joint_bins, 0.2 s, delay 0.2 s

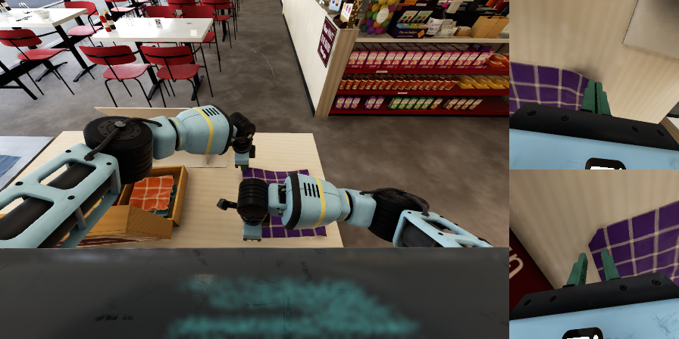R joints 63 14 -85 105 52 -95 1, 318 3 49, 2 0 -100, 100 -6 2, 26. L joints 91 2 -111 51 -88 65 -39, 566 42 59, 8 0 -100, 100 -1 8, 2. Torso joints 506. Base. Head 0 52. Camera 104 0 625, 62 0 -78, 0 -100 0

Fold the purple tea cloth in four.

125 127 125 122 124 134 125 61 128 128 128 128 128 128 128 4 128 128 128 128 128 128
